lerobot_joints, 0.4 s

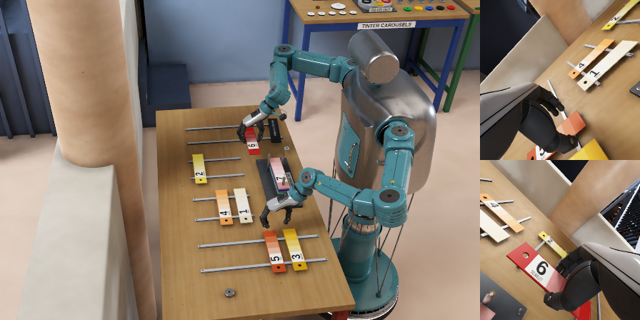R joints 96 43 -94 123 49 -81 84, 490 -142 125, 0 0 -100, 100 -1 0, 40, tips 15 19 124, 21 74 125, 4 74 126. L joints 89 69 -97 126 44 -63 69, 472 282 72, -1 1 -100, -100 0 1, 51, tips 15 -14 125, 21 -80 126, 4 -80 125. Torso joints 298. Base. Camera 822 1532 1333, -13 -78 -61, -99 15 2
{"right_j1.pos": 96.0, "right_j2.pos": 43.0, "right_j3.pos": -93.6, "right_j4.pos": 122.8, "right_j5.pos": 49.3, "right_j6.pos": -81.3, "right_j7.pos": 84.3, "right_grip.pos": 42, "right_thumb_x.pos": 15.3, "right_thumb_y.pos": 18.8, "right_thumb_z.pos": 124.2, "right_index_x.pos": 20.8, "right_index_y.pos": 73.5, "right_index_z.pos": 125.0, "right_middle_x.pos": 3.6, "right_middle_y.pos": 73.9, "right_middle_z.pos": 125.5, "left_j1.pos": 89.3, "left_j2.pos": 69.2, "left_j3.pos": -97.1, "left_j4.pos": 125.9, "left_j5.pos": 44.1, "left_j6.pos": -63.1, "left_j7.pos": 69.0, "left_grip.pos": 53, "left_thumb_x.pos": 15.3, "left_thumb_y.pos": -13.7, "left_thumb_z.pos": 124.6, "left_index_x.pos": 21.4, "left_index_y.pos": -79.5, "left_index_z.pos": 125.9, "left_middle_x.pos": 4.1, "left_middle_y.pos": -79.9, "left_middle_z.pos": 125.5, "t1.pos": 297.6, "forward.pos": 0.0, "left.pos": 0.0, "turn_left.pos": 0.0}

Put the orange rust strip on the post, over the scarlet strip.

{"right_j1.pos": 96.5, "right_j2.pos": 27.4, "right_j3.pos": -92.7, "right_j4.pos": 126.6, "right_j5.pos": 50.7, "right_j6.pos": -94.0, "right_j7.pos": 98.9, "right_grip.pos": 26, "right_thumb_x.pos": 16.3, "right_thumb_y.pos": 34.5, "right_thumb_z.pos": 121.2, "right_index_x.pos": 21.2, "right_index_y.pos": 62.7, "right_index_z.pos": 123.1, "right_middle_x.pos": 3.8, "right_middle_y.pos": 68.3, "right_middle_z.pos": 124.3, "left_j1.pos": 86.1, "left_j2.pos": 75.4, "left_j3.pos": -97.9, "left_j4.pos": 116.0, "left_j5.pos": 46.4, "left_j6.pos": -49.9, "left_j7.pos": 57.9, "left_grip.pos": 53, "left_thumb_x.pos": 15.3, "left_thumb_y.pos": -13.8, "left_thumb_z.pos": 124.6, "left_index_x.pos": 21.4, "left_index_y.pos": -79.9, "left_index_z.pos": 125.9, "left_middle_x.pos": 4.1, "left_middle_y.pos": -80.3, "left_middle_z.pos": 125.4, "t1.pos": 296.1, "forward.pos": -0.1, "left.pos": 0.0, "turn_left.pos": 0.0}
